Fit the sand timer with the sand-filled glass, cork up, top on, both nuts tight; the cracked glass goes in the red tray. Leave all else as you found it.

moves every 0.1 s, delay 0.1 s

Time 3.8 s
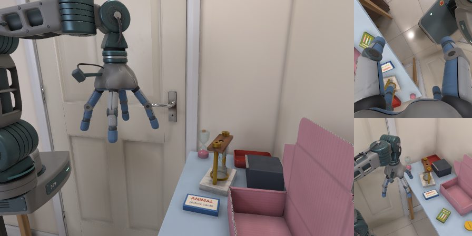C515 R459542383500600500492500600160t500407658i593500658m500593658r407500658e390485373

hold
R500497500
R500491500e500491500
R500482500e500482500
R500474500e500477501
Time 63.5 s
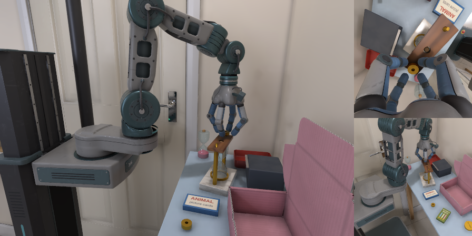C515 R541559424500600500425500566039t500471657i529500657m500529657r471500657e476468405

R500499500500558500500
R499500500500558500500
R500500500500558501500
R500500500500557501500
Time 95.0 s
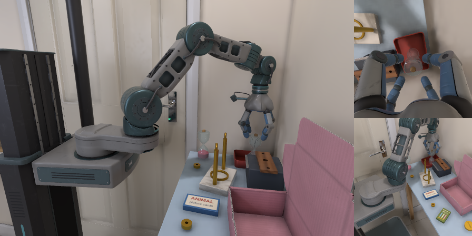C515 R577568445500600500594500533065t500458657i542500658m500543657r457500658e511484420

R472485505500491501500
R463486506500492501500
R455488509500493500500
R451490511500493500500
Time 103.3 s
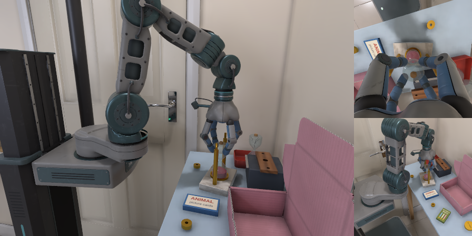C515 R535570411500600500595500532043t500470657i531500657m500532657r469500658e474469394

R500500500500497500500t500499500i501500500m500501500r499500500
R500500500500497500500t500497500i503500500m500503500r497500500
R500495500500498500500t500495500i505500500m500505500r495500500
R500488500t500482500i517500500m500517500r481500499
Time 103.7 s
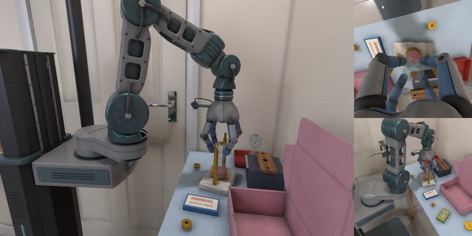C515 R535570411500600500594500535048t500467657i534500658m500534657r467500658e474469394

R501479500t500478500i522500499m500521500r477500499
R503474500i517500499r482500499
R508473500
R516474500t500498500i503500500m500503500
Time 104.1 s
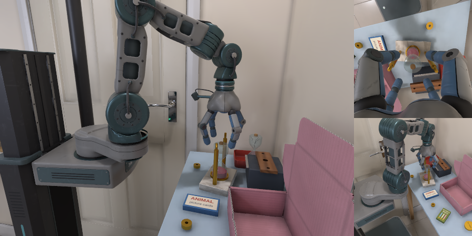C515 R536559411501600500594499535090t500445657i555500657m500554657r445500657e471468393

R526478500
R535484501
R541493501500498500500
R545501501500497500500
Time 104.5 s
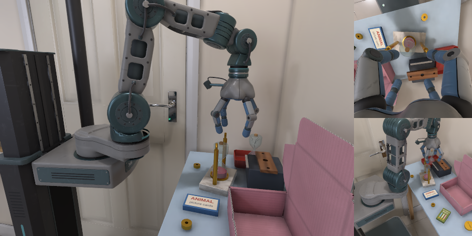C515 R549552411500600500593500536091t500444657i556500657m500555657r444500657e481470396

R546512500500496500500
R546521500499495499500
R540528499499493499500
R531531500500492499500
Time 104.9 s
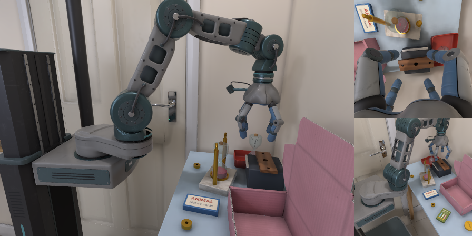C515 R566558411499600500591501542091t500444657i556500657m500555657r444500657e495475400

R520532499500492499500
R511529500500493499500
R504523501
R500515500
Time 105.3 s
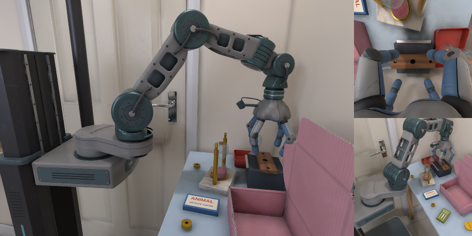C515 R573570411499600500586501551091t500445657i556500657m500555657r444500657e506481401

R499507500
R500503500500500499500
R500501500
hold
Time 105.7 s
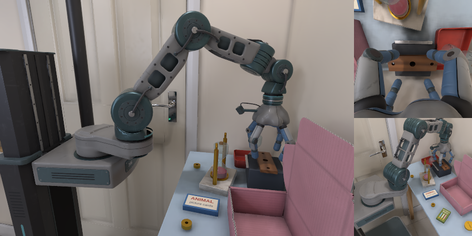C515 R573573411500600500586500551091t500445657i556500657m500555657r444500657e507482401

hold
R500504500
R500509500
R499514499
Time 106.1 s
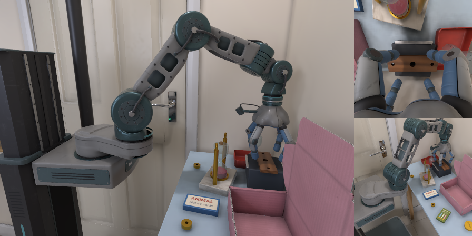C515 R573574411500600500586500551091t500445657i556500657m500555657r444500657e507482401

R499516499
R500514500
R500510500
hold
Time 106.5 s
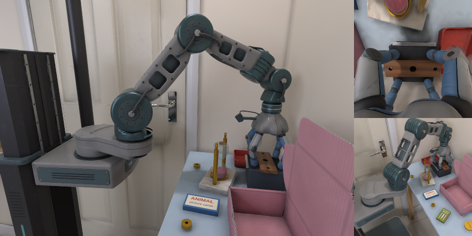C515 R573580411500600500586500551091t500445657i556500657m500555657r444500657e509484401

hold
R500502500
hold
Rr501500500
Rt500505500i495500500m500495500r505500500
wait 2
Rt500505500i495500500m500495500r505500500
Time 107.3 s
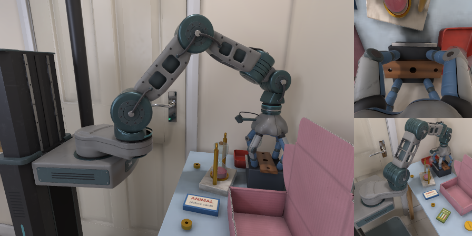C515 R573581411500600500586500551084t500448657i553500657m500552658r448500657e509484401

Rt500505500i495500500m500495500r505500500
Rt500505500i495500500m500495500r505500500
Rt500505500i495500500m500495500r505500500
Rt500505500i495500500m500495500r505500500
Rt500505500i495500500m500495500r505500500
Rt500505500i495500500m500495500r505500500
Rt500501500i495500500m500494500r501500500
Ri495500500
Ri499500500m500499500r501500500
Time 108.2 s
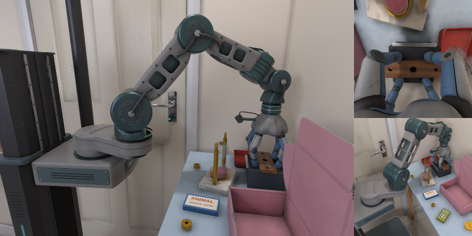C515 R573580411500600500586500551076t500452658i548500658m500547658r453500658e509484401

Rt500505499i494500499m500494499r506500499
Rt500508498i489500497m500489497r512500497
Rt500510498i486500497m500486497r515500497
R500500499r514500497
R500496500m500487497
R500492500
R500490500
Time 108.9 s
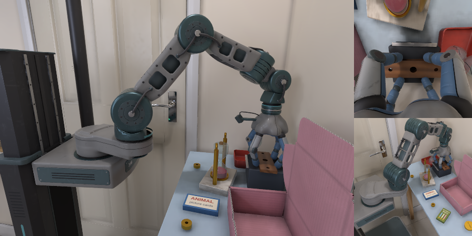C515 R573580410500600500586500551071t500454657i546500657m500545657r455500657e509484401

R500492500
hold
hold
hold
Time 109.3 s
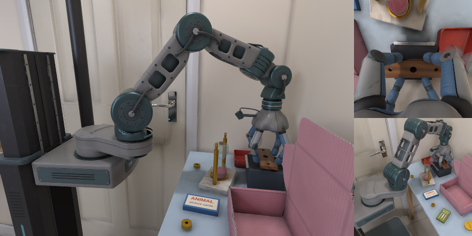C515 R573577411500600500586500551071t500454657i546500657m500545657r455500657e508483401

R500493500500503500500
R499486500500505500500
R496477500500508500500
R492470499500510500500
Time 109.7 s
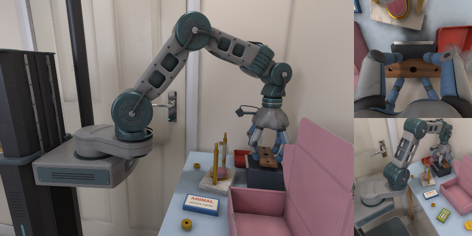C515 R573573411500600500588500547071t500454657i546500657m500545657r455500657e506481401

R484462499500510500500e477487494
R474459499500509501500
R464462498500507501500
R458469500500504501500
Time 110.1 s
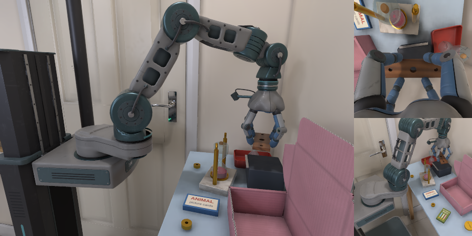C515 R565557410501600500594499534071t500454657i546500657m500545657r455500657e493474399

R453478500500502500500
R450487501500501501500
R453496501
R461502501
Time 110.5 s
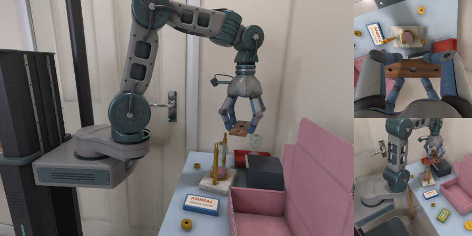C515 R545549410501600500595499531071t500454657i546500657m500545657r455500657e474469395

R472508501
R482511501
R492513501
R498511500
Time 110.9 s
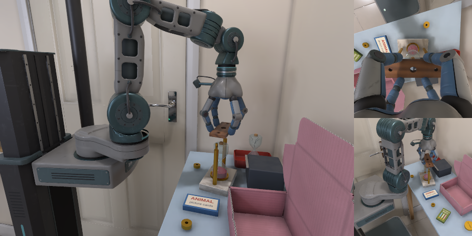C515 R535553411500600500595500531071t500454657i546500657m500545657r455500657e468468393

R499507500
hold
hold
hold
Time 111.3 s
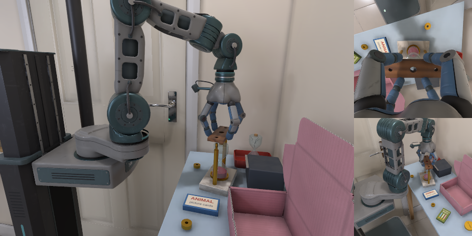C515 R534555411500600500595500531071t500454657i546500657m500545657r455500657e468468393

R501503500
R501506500
R500508500
R500508500
